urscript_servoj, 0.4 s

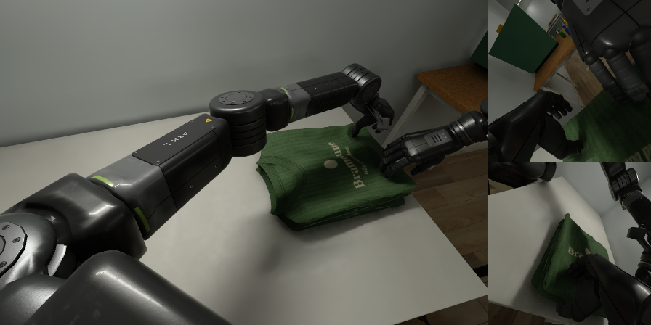R joints 85 18 -90 35 127 -89 -110, 579 -143 71, 6 8 -99, -53 85 4, 58, tips 15 10 124, 21 83 125, 4 83 125, -12 81 122, -28 83 109. L joints 81 -1 -79 35 75 -45 -16, 695 -37 70, 16 7 -99, -67 74 -5, 58, tips 15 -10 125, 21 -84 125, 4 -83 126, -12 -82 122, -28 -84 110. Torso joints 274. Base. Head 29 49. Camera 90 36 558, 53 32 -78, 48 -88 -3
servoj([1.4828, 0.3197, -1.5725, 0.6137, 2.2100, -1.5514, -1.9170]) # right
rq_move(101) # right
set_thumb([0.015, 0.010, 0.124]) # right
set_index([0.021, 0.083, 0.125]) # right
set_middle([0.004, 0.083, 0.125]) # right
set_ring([-0.012, 0.081, 0.122]) # right
set_little([-0.028, 0.083, 0.109]) # right
servoj([1.4131, -0.0205, -1.3829, 0.6097, 1.3082, -0.7893, -0.2796]) # left
rq_move(100) # left
set_thumb([0.015, -0.010, 0.125]) # left
set_index([0.021, -0.084, 0.125]) # left
set_middle([0.004, -0.083, 0.126]) # left
set_ring([-0.012, -0.082, 0.122]) # left
set_little([-0.028, -0.084, 0.110]) # left
set_torso([0.274])
set_base([0.000, 0.000, 0.0000])
set_head([0.4976, 0.8509])

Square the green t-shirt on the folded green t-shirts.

servoj([1.4896, 0.3280, -1.5751, 0.6334, 2.1992, -1.5406, -1.9102]) # right
set_thumb([0.015, 0.011, 0.124]) # right
set_middle([0.004, 0.084, 0.125]) # right
set_ring([-0.013, 0.083, 0.122]) # right
set_little([-0.027, 0.086, 0.109]) # right
servoj([1.4111, -0.0201, -1.3776, 0.6082, 1.3086, -0.7754, -0.2842]) # left
rq_move(102) # left
set_index([0.021, -0.083, 0.125]) # left
set_ring([-0.012, -0.084, 0.122]) # left
set_little([-0.027, -0.086, 0.109]) # left
set_base([0.000, 0.000, -0.0004])
